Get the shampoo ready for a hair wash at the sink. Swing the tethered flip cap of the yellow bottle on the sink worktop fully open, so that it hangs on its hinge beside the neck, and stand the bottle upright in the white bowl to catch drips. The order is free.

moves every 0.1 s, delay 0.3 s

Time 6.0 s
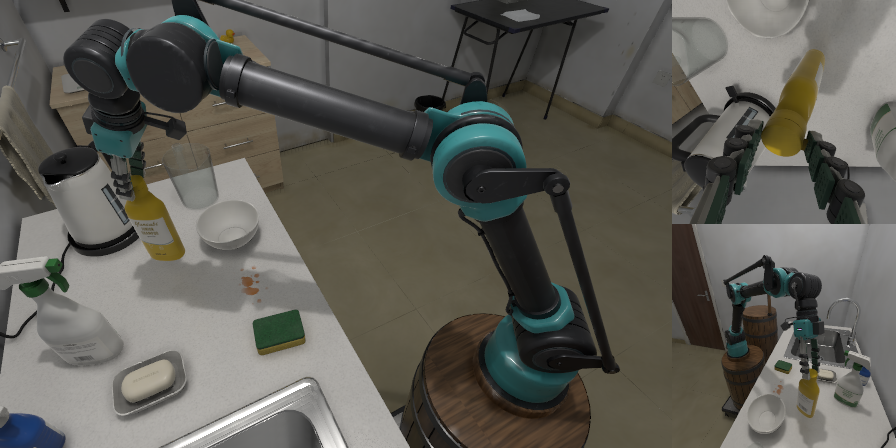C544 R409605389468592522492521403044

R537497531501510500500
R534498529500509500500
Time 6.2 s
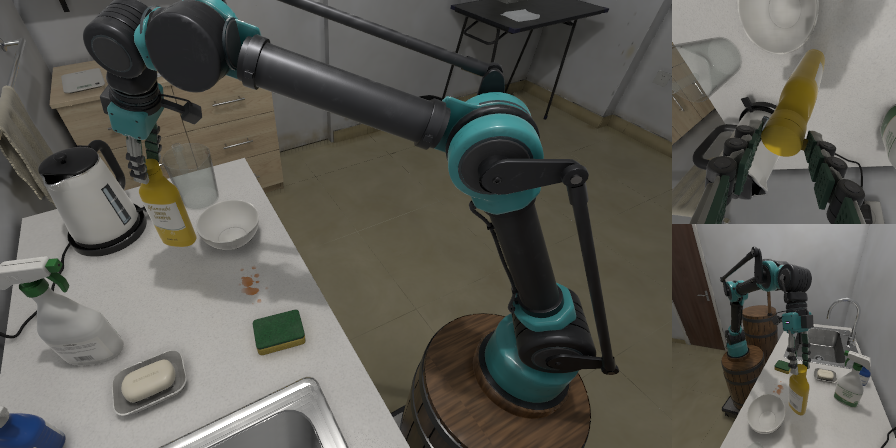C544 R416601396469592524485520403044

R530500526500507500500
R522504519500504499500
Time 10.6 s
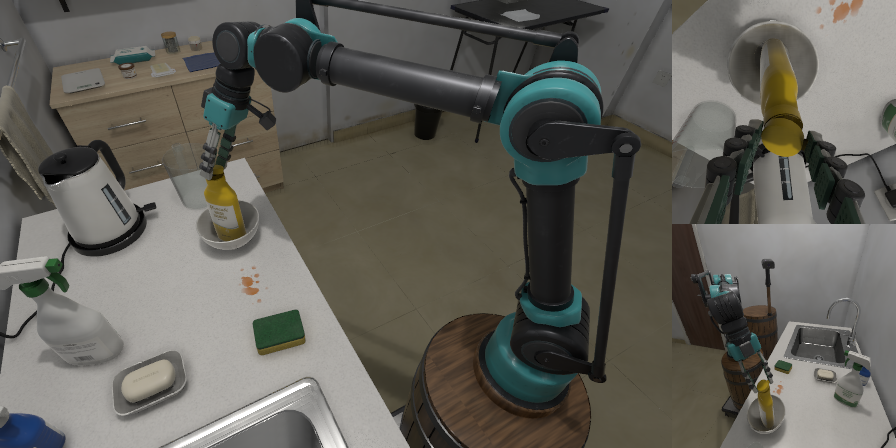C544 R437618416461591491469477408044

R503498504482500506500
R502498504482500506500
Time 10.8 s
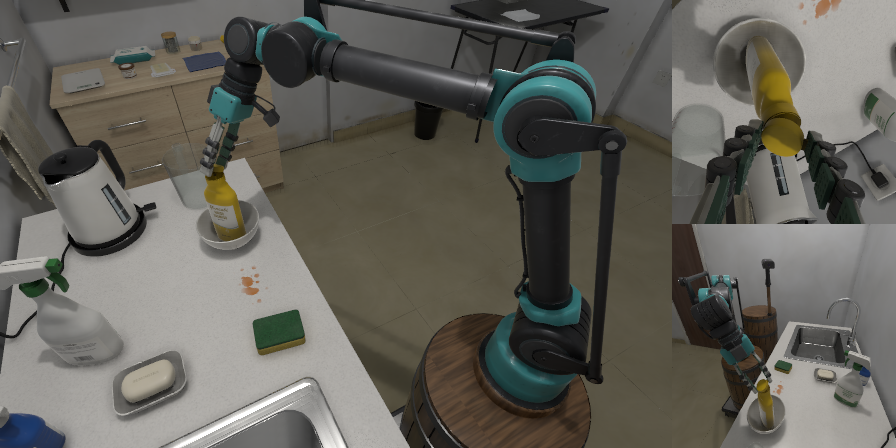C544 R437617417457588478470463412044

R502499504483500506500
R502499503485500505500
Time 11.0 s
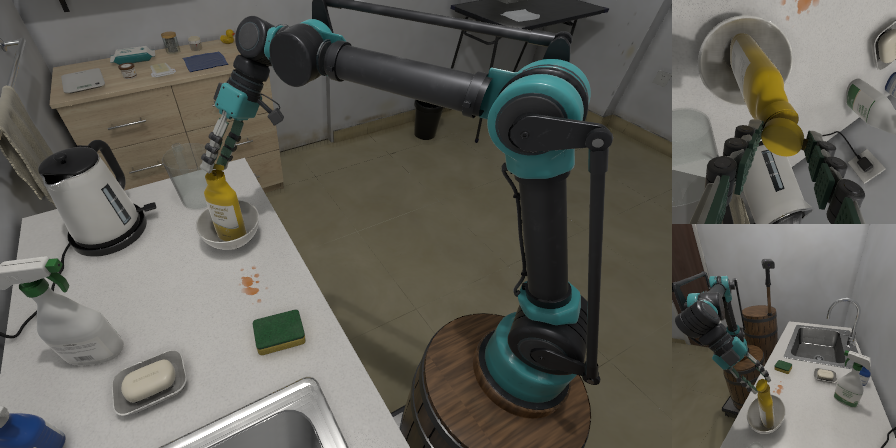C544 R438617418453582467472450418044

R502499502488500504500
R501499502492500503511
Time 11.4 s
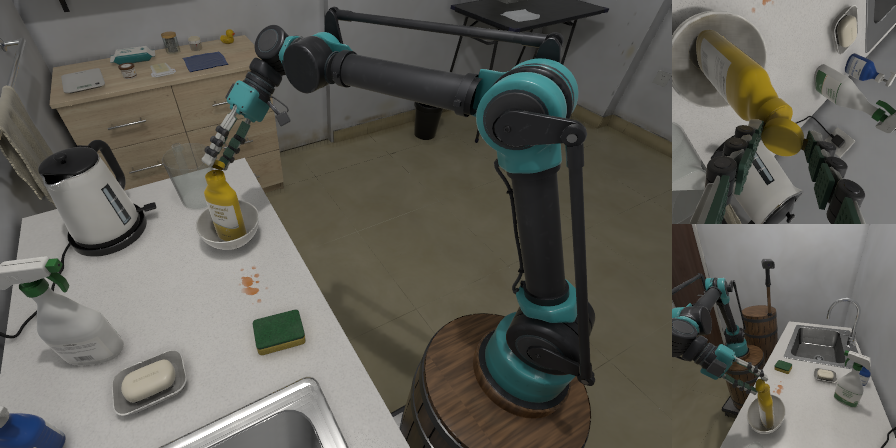C544 R438616420446567448477430433044

hold
hold
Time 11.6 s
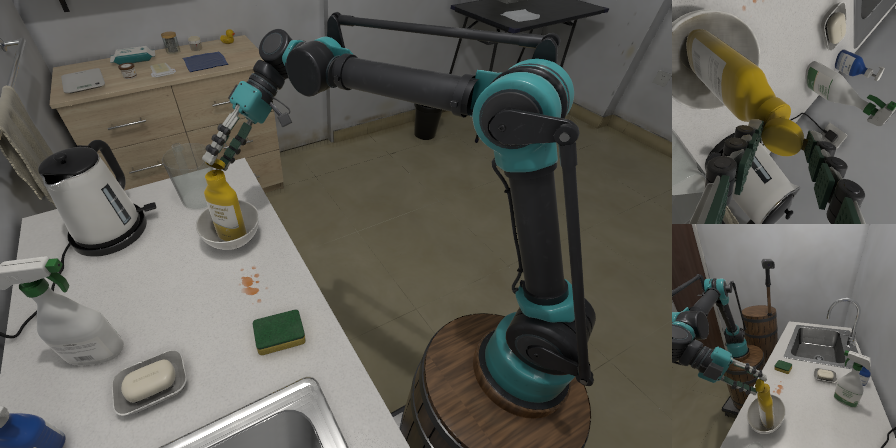C544 R438617420445563445478426437044

hold
R501498500501500500500
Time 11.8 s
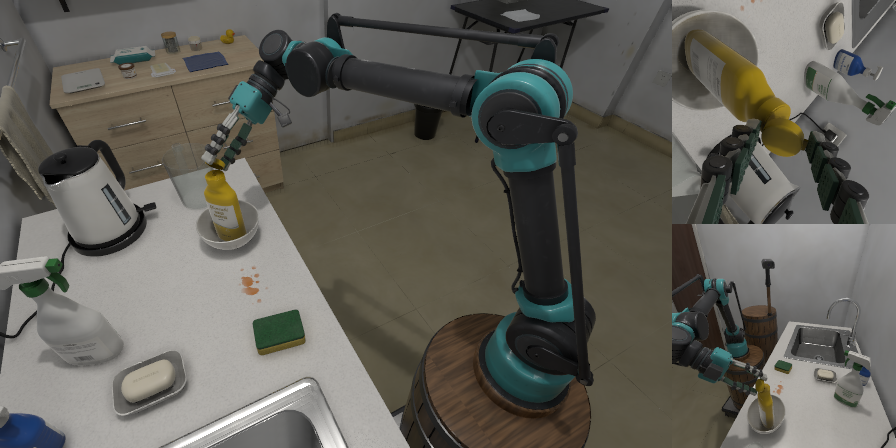C544 R438617420445563445478426437053

R501498500507500498500
R501497499513500496500
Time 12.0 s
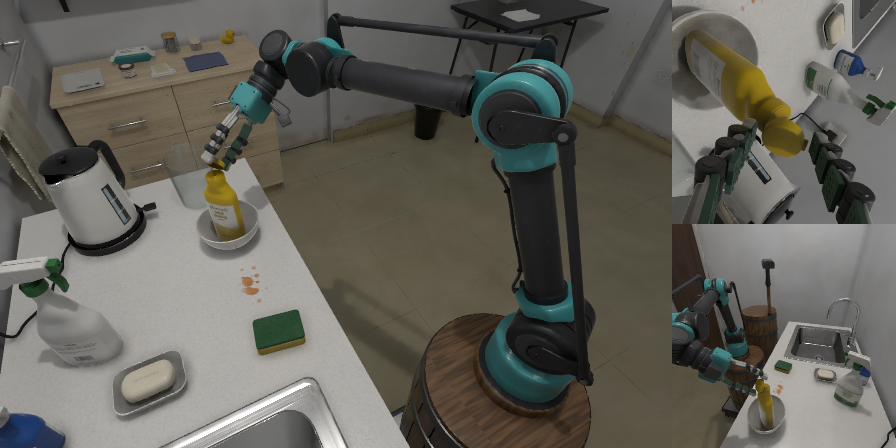C544 R438617420445563445478426437055

R500495498517500495500
R500496498520500493495
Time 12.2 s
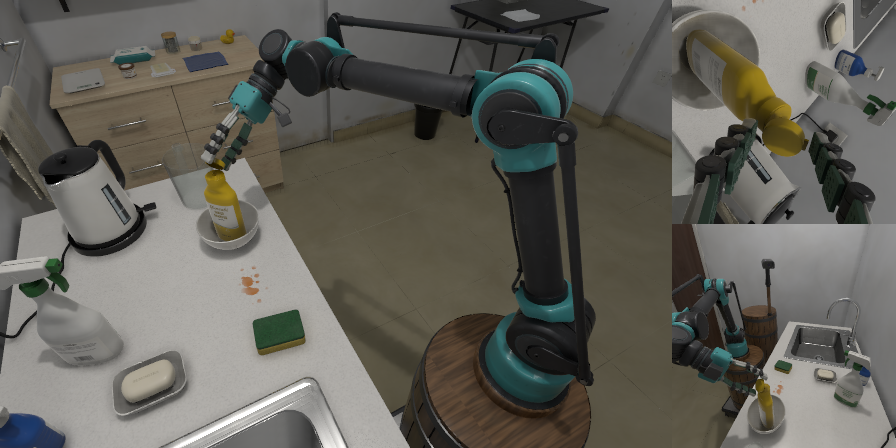C544 R438617420445563445478426436055

R500496498522500493500
R500495497523500493491
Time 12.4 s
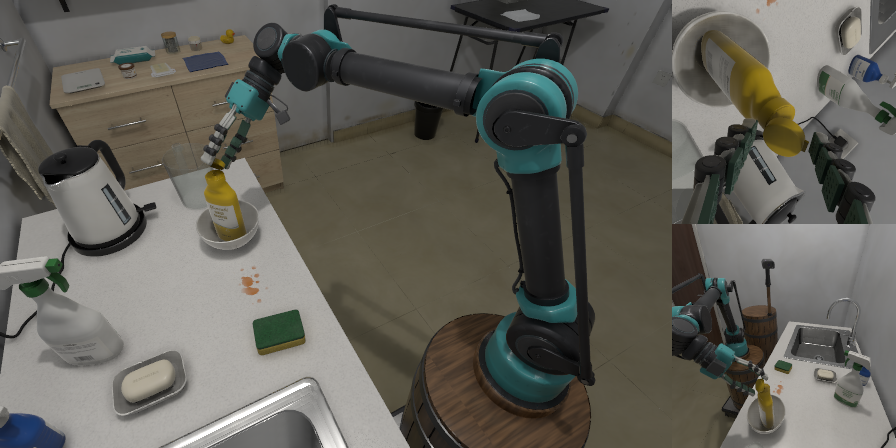C544 R438616420448570451476433430055

R500496497523501493500
R500496497522501493492
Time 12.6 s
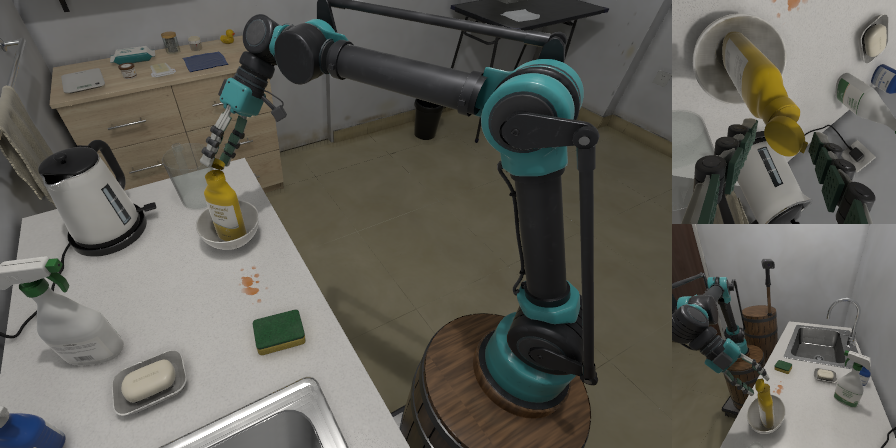C544 R438616420453581466472449418055

R500496497522500493500
R500497496522500493493
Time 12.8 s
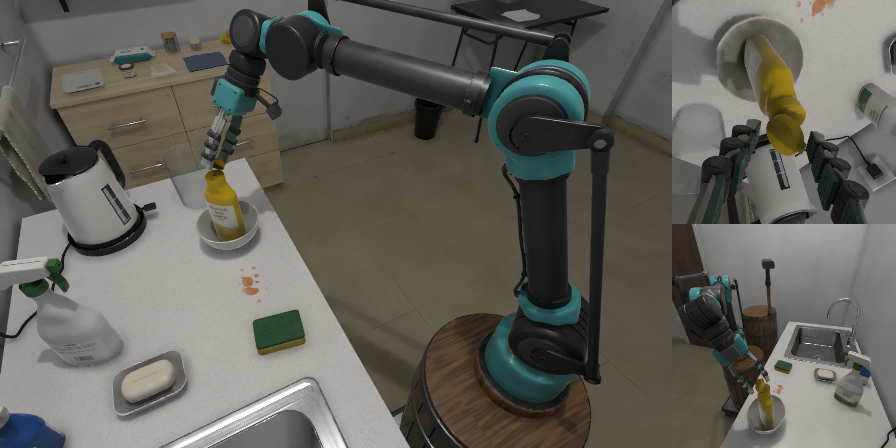C544 R438615420456587477471462412049

R500497496522500493500
R500497496522500493492
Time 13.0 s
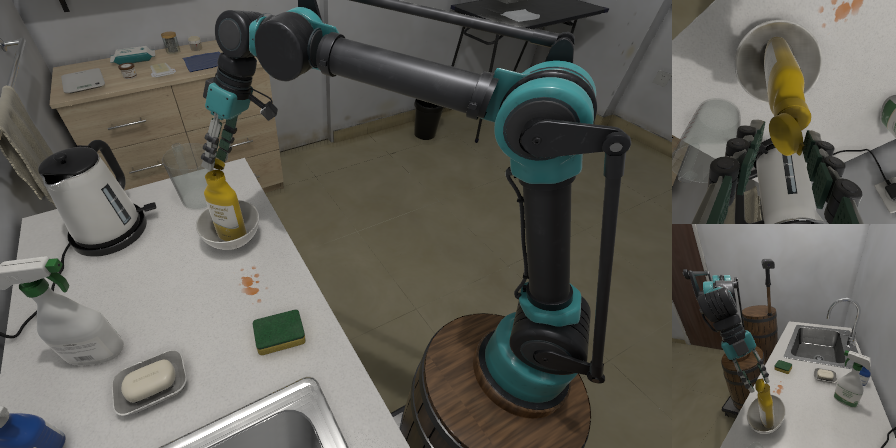C544 R438615419461592492468479408041

R500498496522500493500
R500499496521501493494
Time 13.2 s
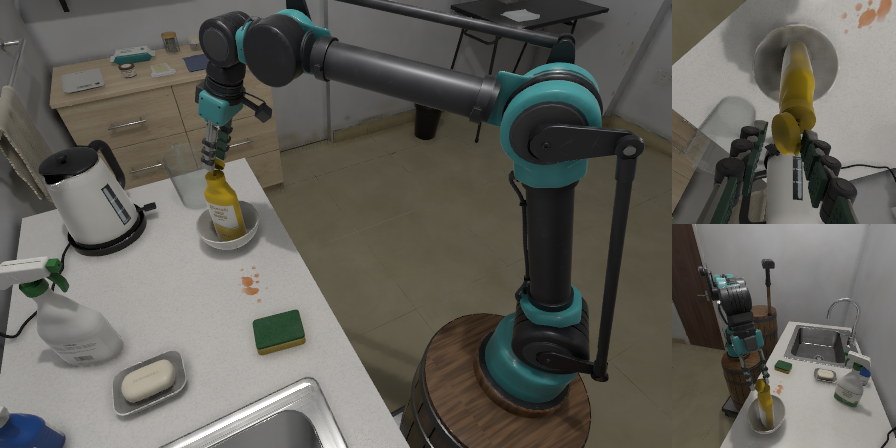C544 R437614418468594512468501405034

R500498496518501494500
R500498497514500495500
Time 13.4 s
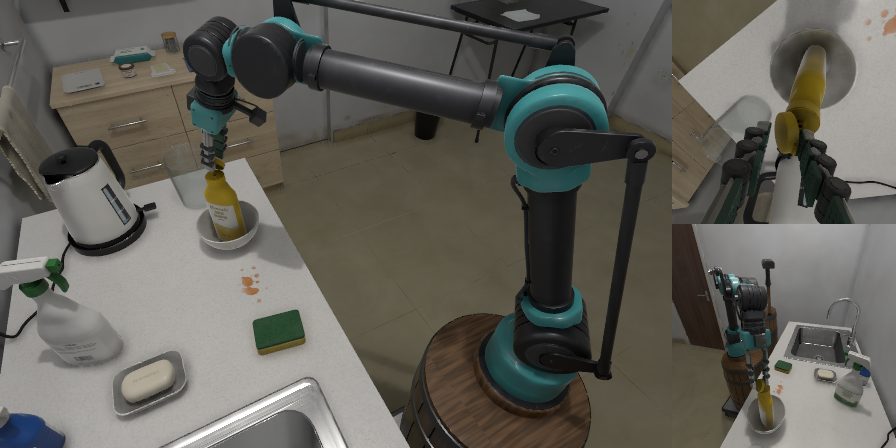C544 R437614418473592527469518407027

R501499498508500497500
hold
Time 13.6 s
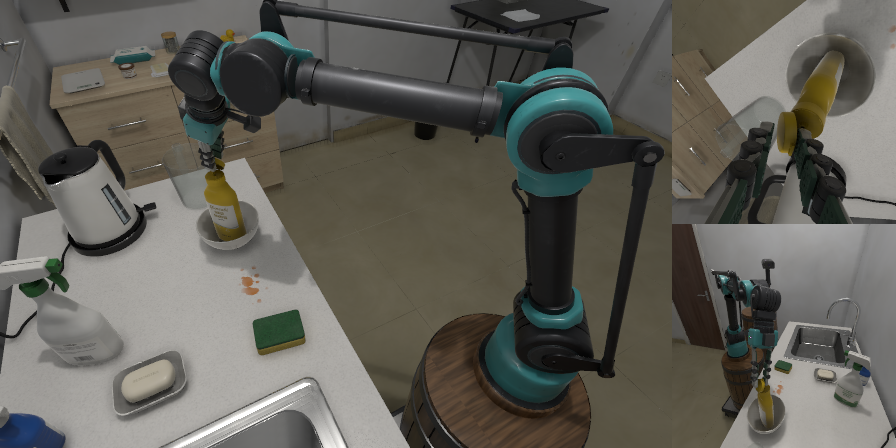C544 R437614417477589538469531410023

hold
R501498500
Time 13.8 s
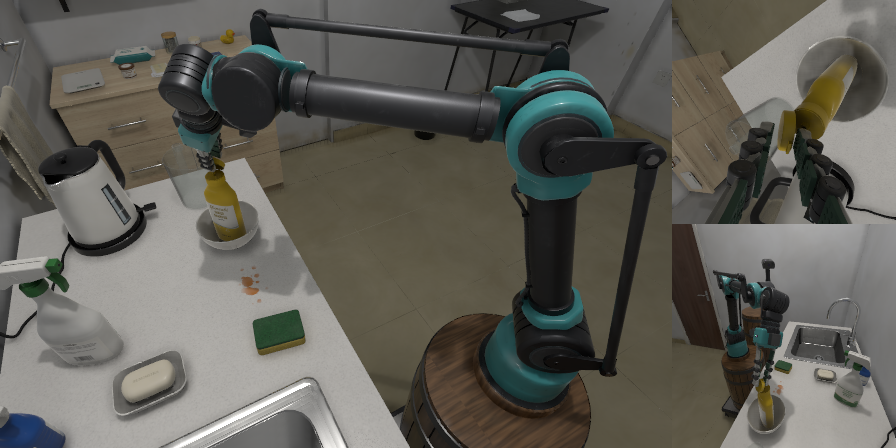C544 R436614416481585549471543415023

R501498501499500501491
R502498502495500502500
R504497504491500503500
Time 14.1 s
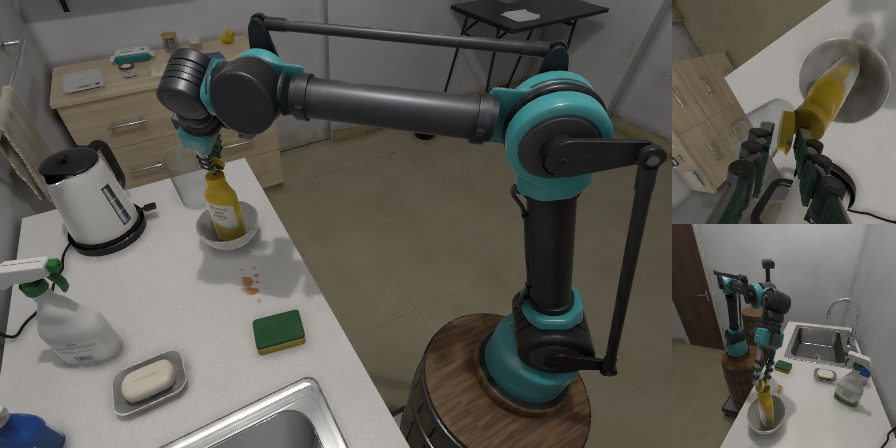C544 R436614416481584550471544415023

R504497506487500504500
R504497506485500505500
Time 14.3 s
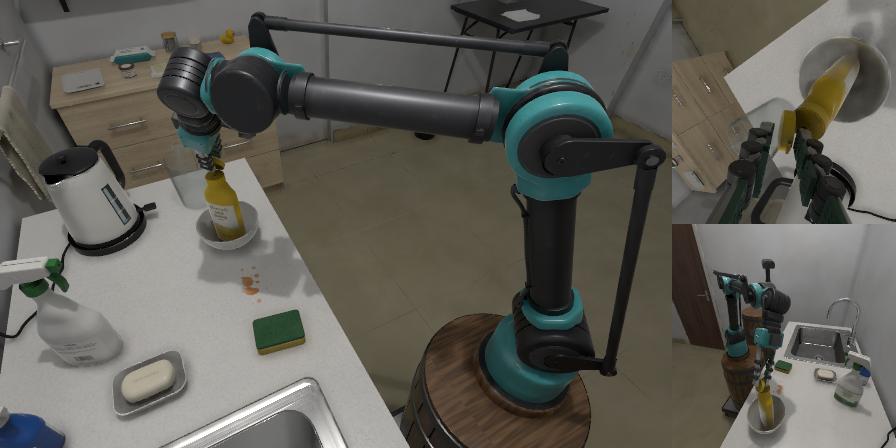C544 R436614416481585549471543414023

R504497507484500506500
R504497507483500506500
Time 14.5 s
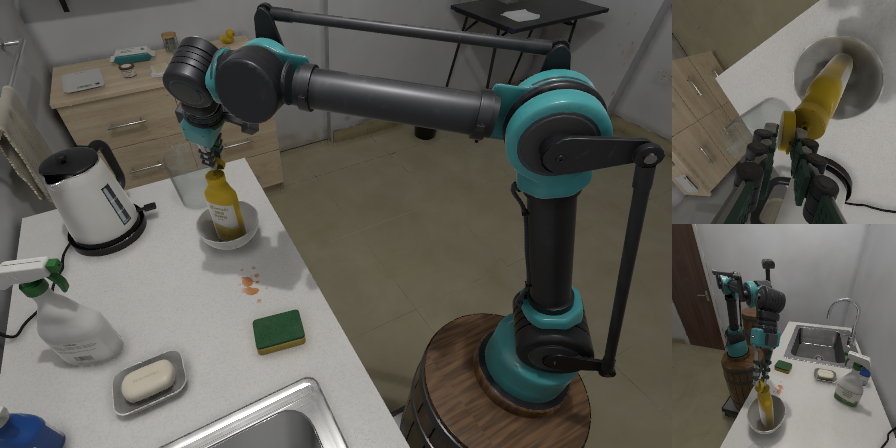C544 R437614417479588542469535411014

R504498507482500506500
R503499506482500506500
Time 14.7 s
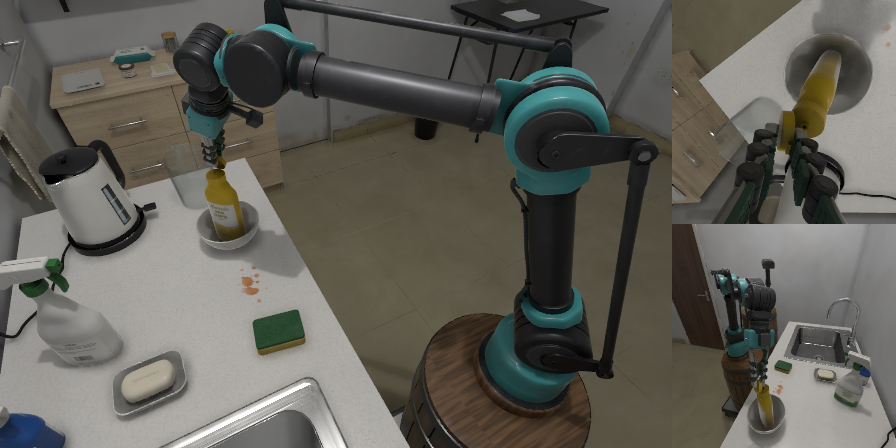C544 R437613419475592531468523408014

R503500506483500506500
R504500506483500506500
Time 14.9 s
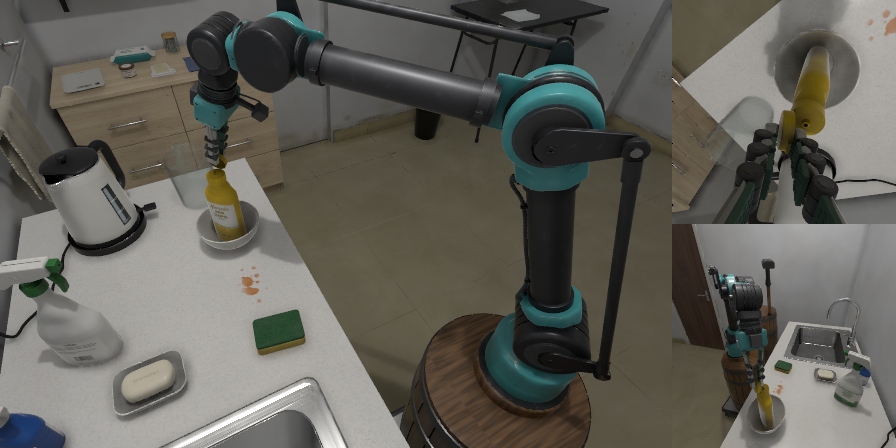C544 R438613420472593522468512406014

R504501506483500506500
R503501506483500506500
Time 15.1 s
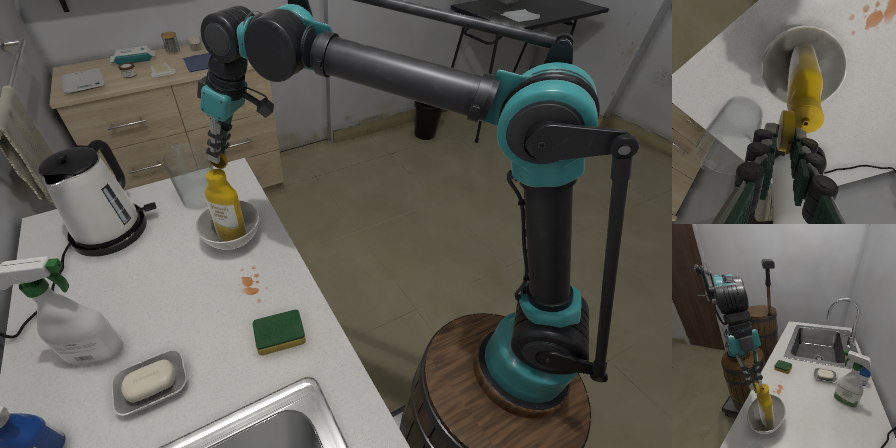C544 R438613422466594506467494406014

R503501505483500506500
R503502505483500506500
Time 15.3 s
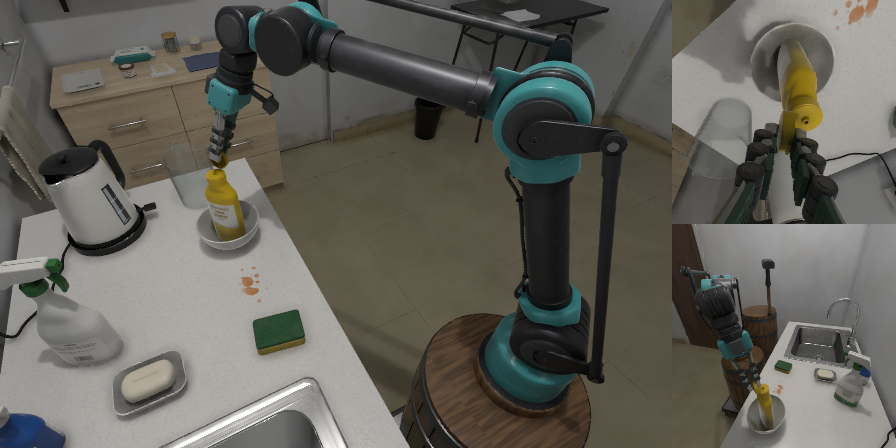C544 R439614423463593497468484407014

R503503505483500506500
R503503505482500506500
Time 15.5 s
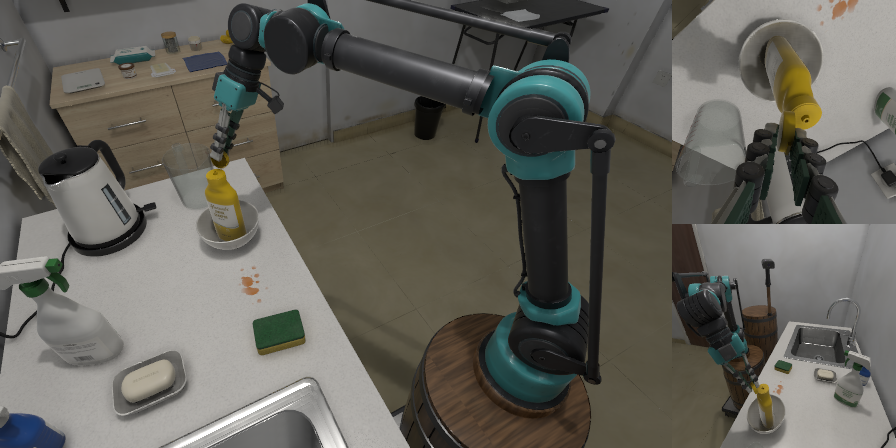C544 R439614424459590485469470410014

R503503505482499506500
R503503505483499506500
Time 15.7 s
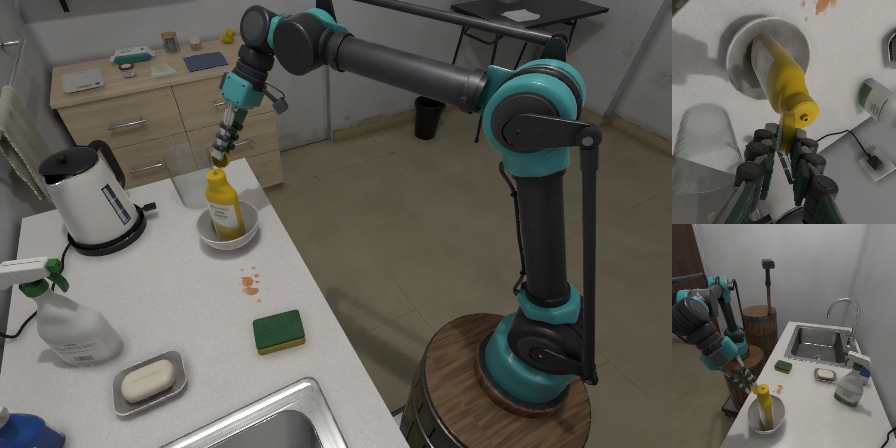C544 R440615426453583470471454416014

R502504504483500505500
R502505503483500505500
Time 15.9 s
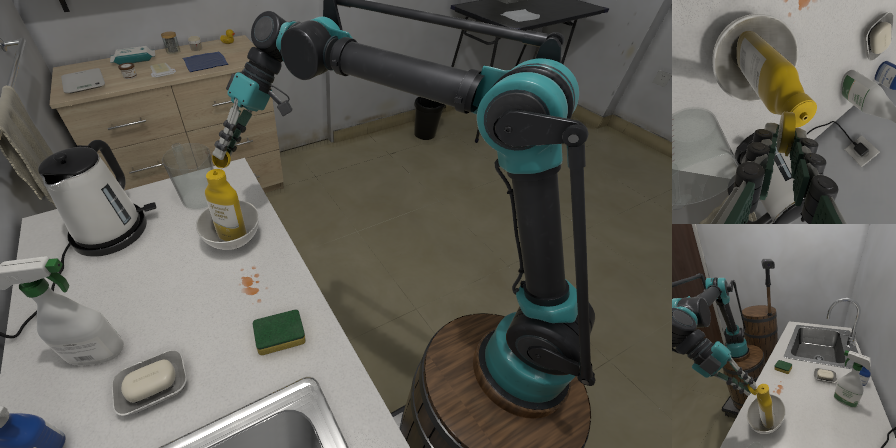C544 R440616427450576459473441423014

R502505503485500505500
R503504502487500505500
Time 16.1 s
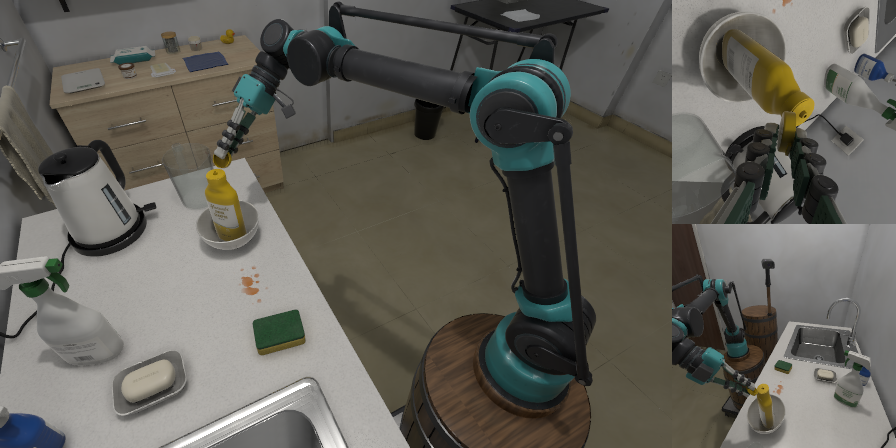C544 R441617428446568450477431432014

R502502501490500503500
R501501500493499502500
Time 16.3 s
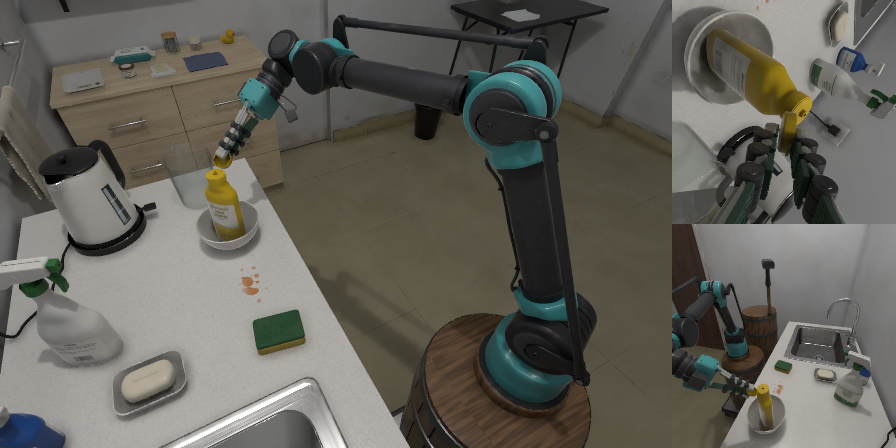C544 R441619429444559442480422441014

R501500500496499501500
hold
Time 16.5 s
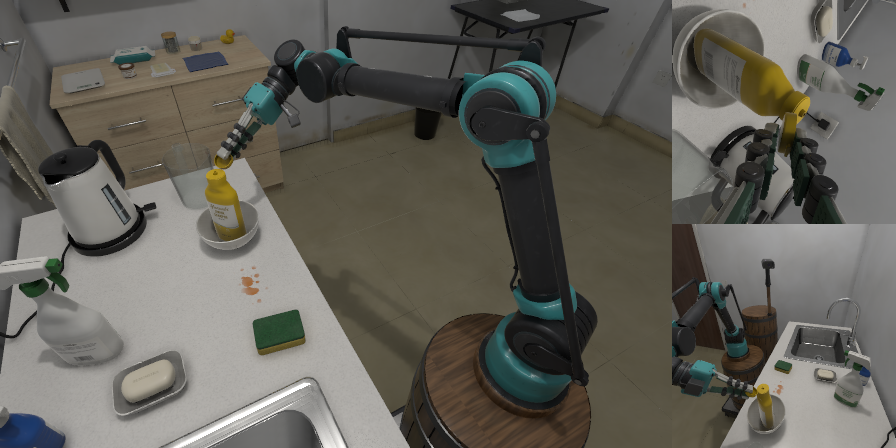C544 R441620429442553438482417447014

hold
hold
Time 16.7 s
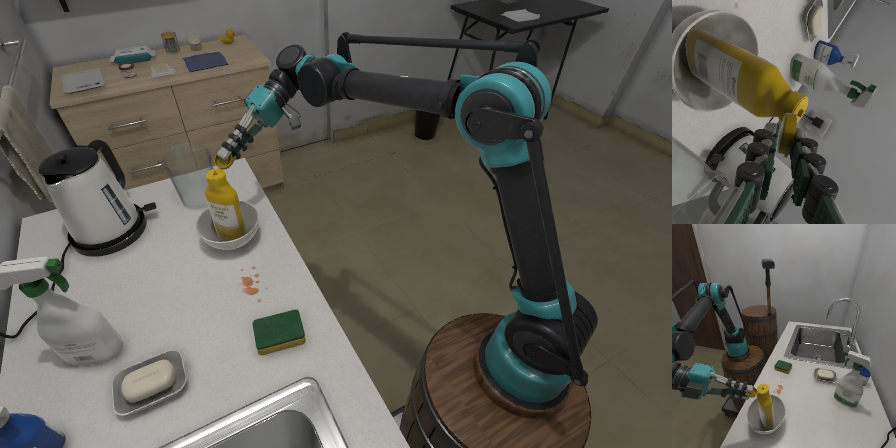C544 R441620430442547434484414452014

hold
hold
R500499498
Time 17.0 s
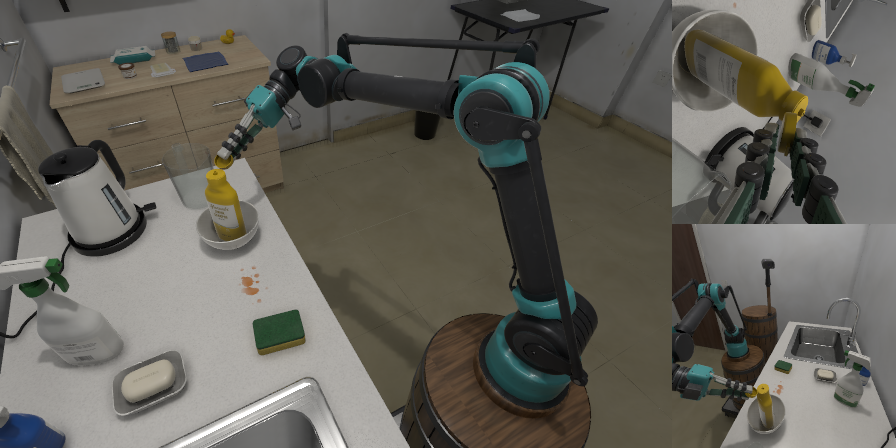C544 R441620430442547434484413453014

hold
hold
hold
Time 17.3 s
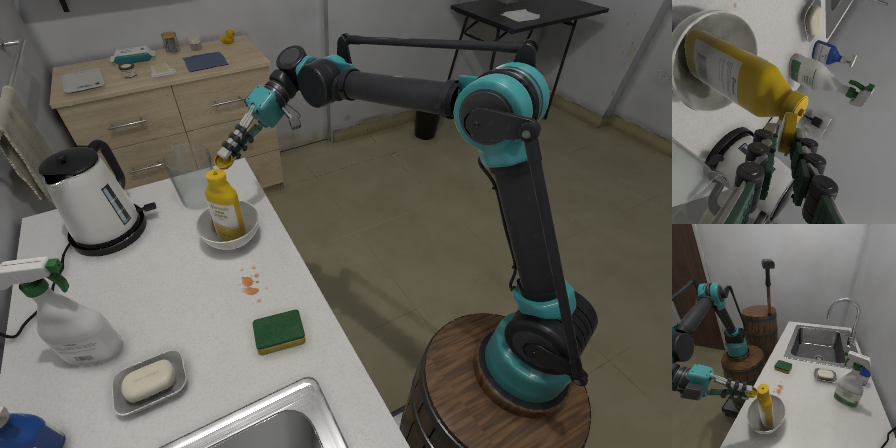C544 R441620430442547434484413453014

R501498500500500500515
hold
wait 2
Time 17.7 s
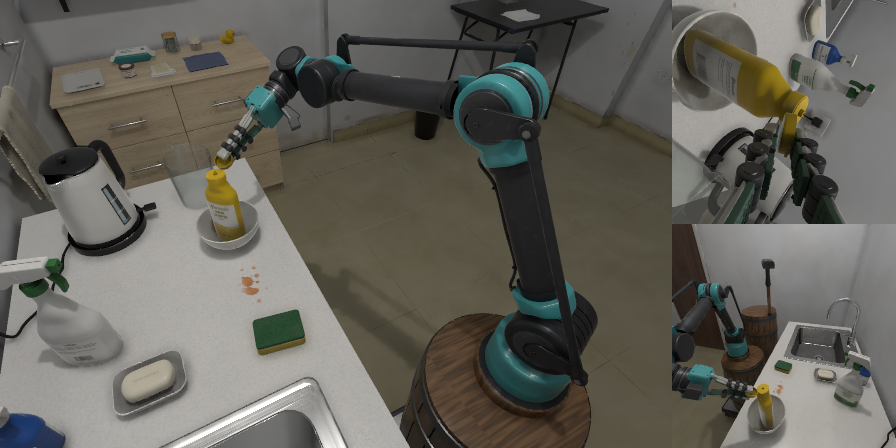C544 R441620430442547434484413453014

hold
hold
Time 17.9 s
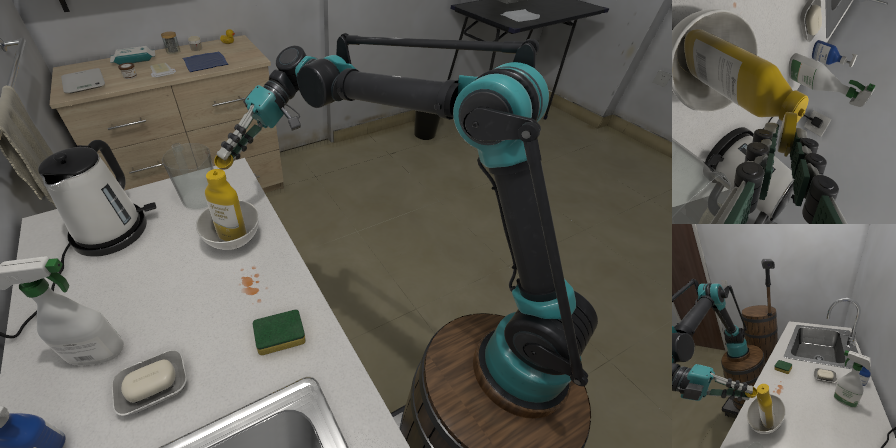C544 R441620430442547434484413453017

R504496502500500500517
R508492507
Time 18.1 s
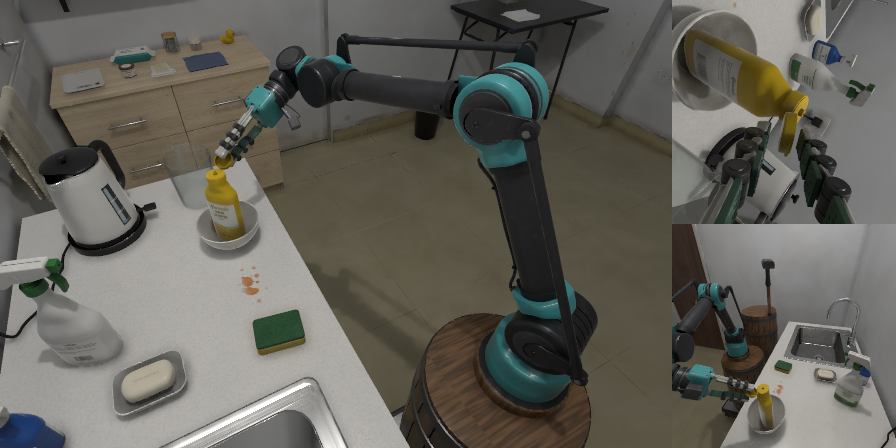C544 R441620430442547434484413453029

R513487513500500500540
R517483518500500500540
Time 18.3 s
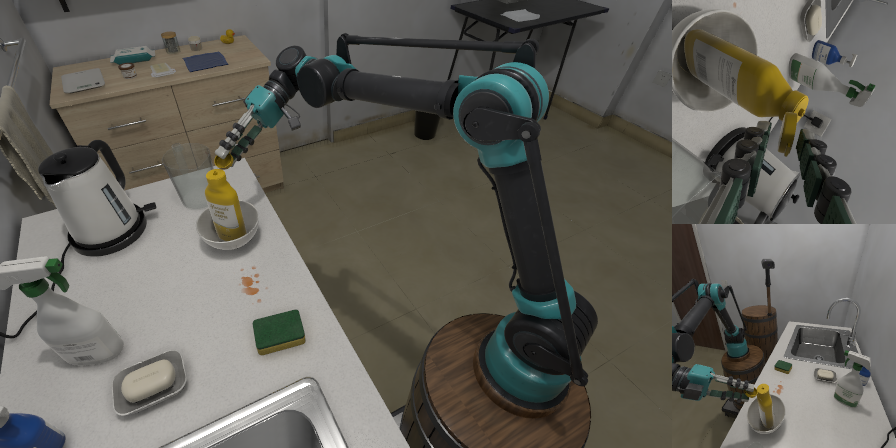C544 R441620430442547434484413453029

R518479518500500501540
R516474516500500501540
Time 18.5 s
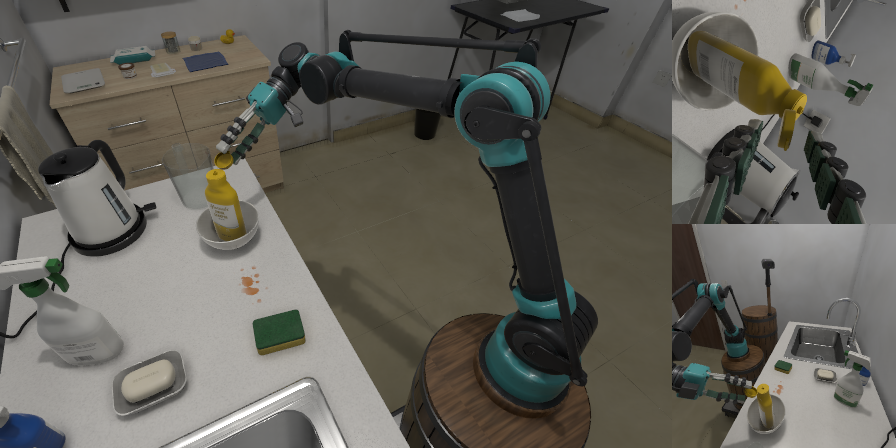C544 R442619431442547434484413453045

R512474512500500500536
R509478509
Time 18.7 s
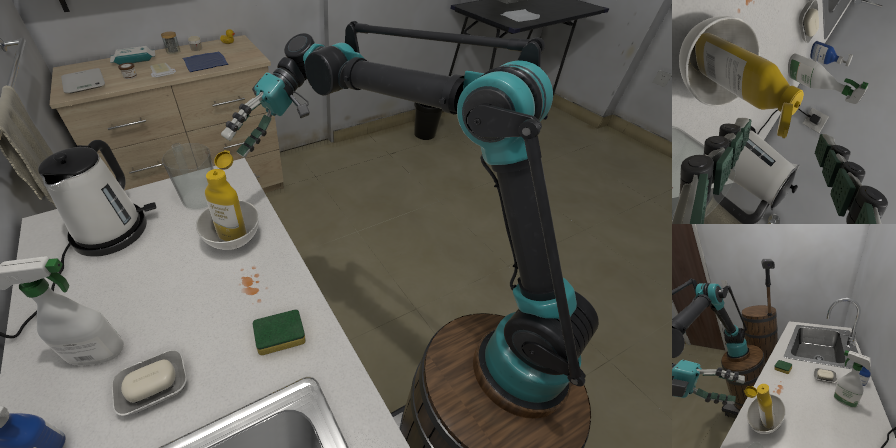C544 R447615436442547434484413453074

R506485505
R503492501
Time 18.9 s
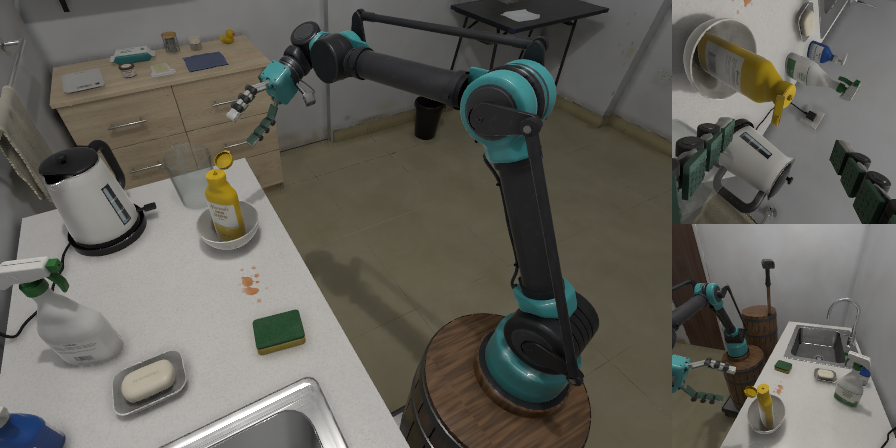C544 R450609440441547434484413453101

hold
hold
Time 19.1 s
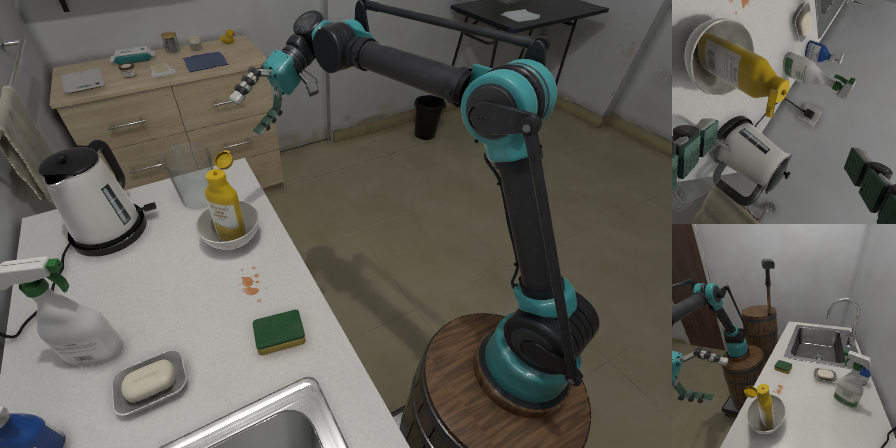C544 R451606441442547434484413453116

hold
hold
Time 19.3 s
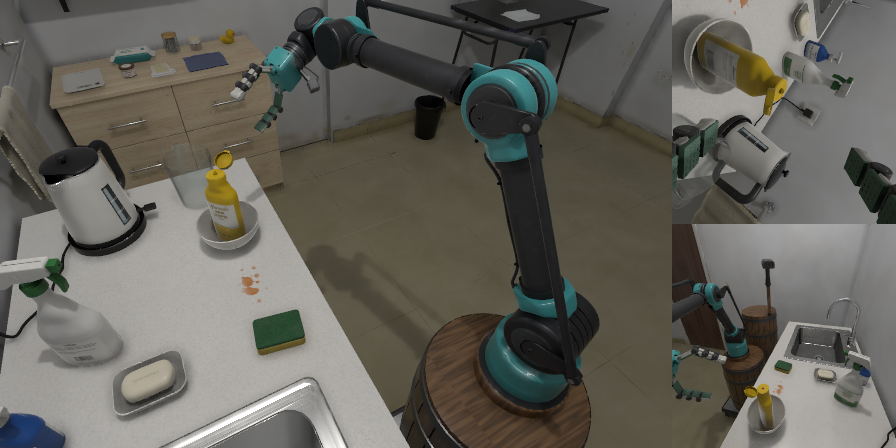C544 R452604442442547434484413453116

hold
hold
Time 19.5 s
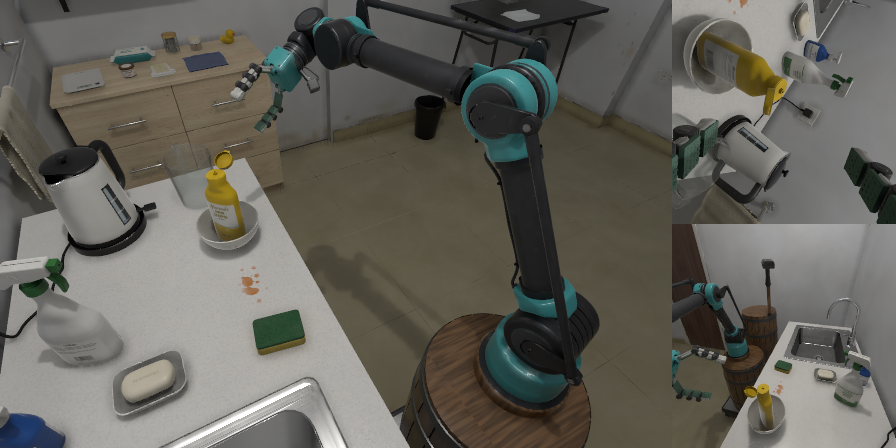C544 R452604442442547434484413453116

hold
hold
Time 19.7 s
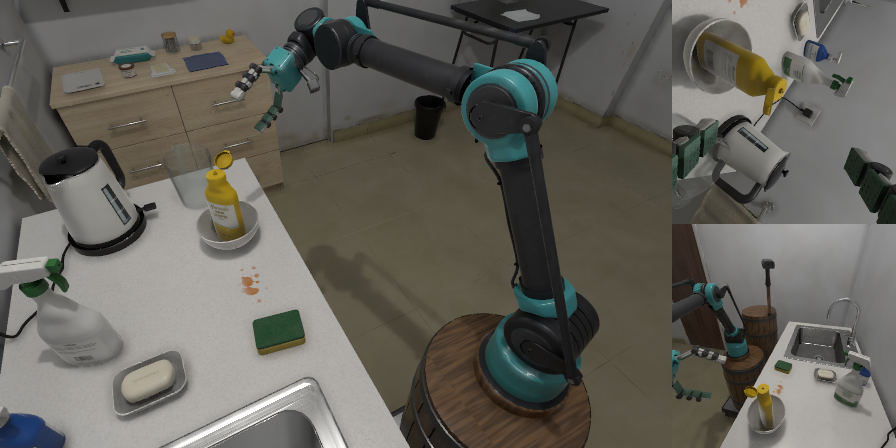C544 R452604442442547434484413453116

hold
hold
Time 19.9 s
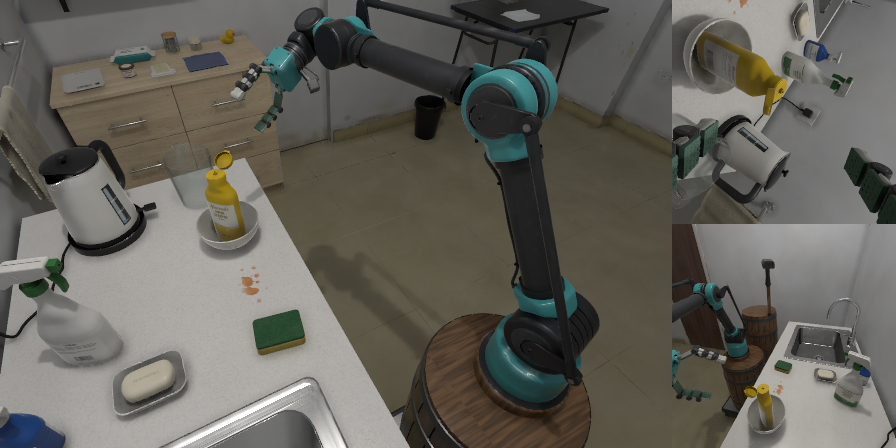C544 R452604442441547434484413453116

hold
hold
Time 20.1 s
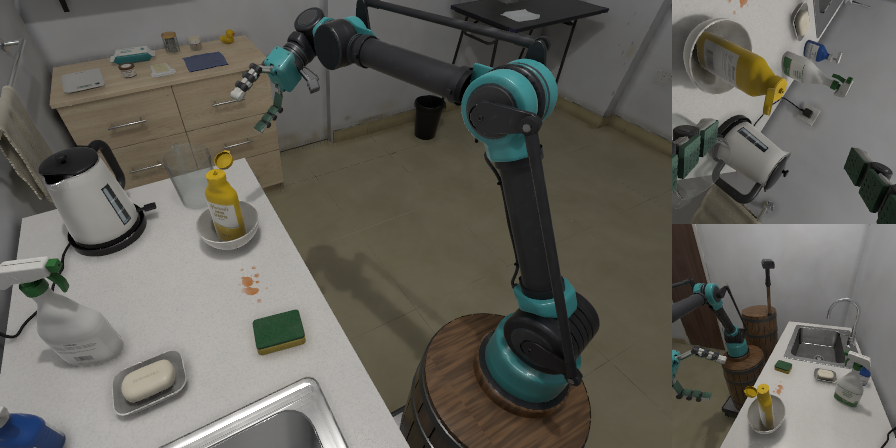C544 R452604442441547434484413453116

done
